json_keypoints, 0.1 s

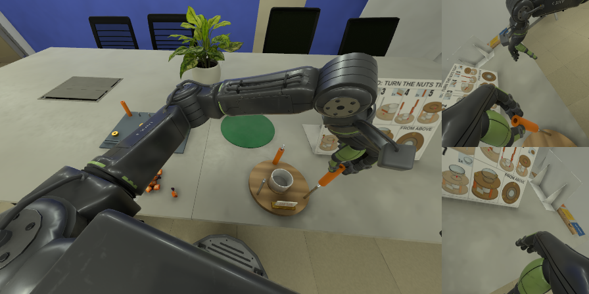R 383 -479 115, -1 0 -100, 86 -50 -1, 96, tips 15 -12 123, 21 106 124, 4 106 125, -13 107 122, -28 104 102. L 360 -175 213, 1 -2 -100, -37 93 -2, 12, tips 15 -33 124, 24 -59 125, 7 -61 125, -10 -43 56, -22 -42 51. Base. Head 20 50. Camera 93 23 510, 60 22 -77, 34 -94 0
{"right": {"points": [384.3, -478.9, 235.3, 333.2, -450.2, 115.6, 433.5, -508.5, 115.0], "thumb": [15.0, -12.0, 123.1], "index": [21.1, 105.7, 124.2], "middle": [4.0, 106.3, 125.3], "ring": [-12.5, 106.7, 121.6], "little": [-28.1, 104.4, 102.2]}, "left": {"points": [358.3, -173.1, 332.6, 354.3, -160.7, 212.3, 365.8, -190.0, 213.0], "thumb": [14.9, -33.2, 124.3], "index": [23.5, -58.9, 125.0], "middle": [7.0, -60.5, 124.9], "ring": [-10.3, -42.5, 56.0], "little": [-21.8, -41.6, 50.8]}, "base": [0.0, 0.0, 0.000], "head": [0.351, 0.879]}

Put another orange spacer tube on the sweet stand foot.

{"right": {"points": [384.3, -478.8, 235.3, 333.2, -450.2, 115.5, 433.5, -508.5, 115.0], "thumb": [14.9, -12.0, 123.1]}, "left": {"points": [358.5, -172.2, 327.5, 356.6, -165.2, 207.4, 363.9, -183.8, 207.8], "thumb": [15.3, -48.9, 119.1], "index": [22.0, -51.8, 123.0], "middle": [6.0, -51.5, 121.0], "ring": [-10.5, -42.8, 55.9], "little": [-21.0, -40.8, 51.4]}, "base": [0.2, 0.1, 0.000]}
